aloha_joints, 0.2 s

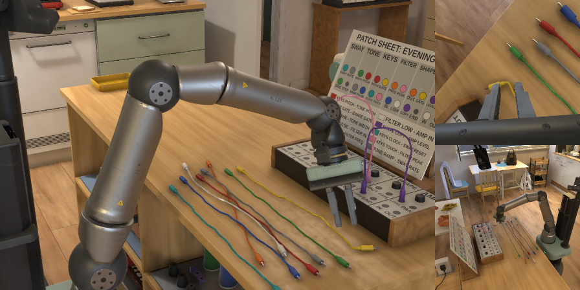R joints 8 15 -3 96 -28 67 -47, 511 -189 66, -1 -46 -89, -74 60 -30, 21. Torso joints 270. Base. Camera -234 -982 677, 45 80 -39, 87 -49 0
[0.143, 0.255, -0.047, 1.681, -0.497, 1.172, -0.827, 0.19, 0.270, 0.000, 0.000, 0.000]

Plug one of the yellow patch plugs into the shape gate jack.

[0.102, 0.264, -0.020, 1.715, -0.647, 1.183, -0.994, 0.19, 0.270, 0.000, 0.000, 0.000]
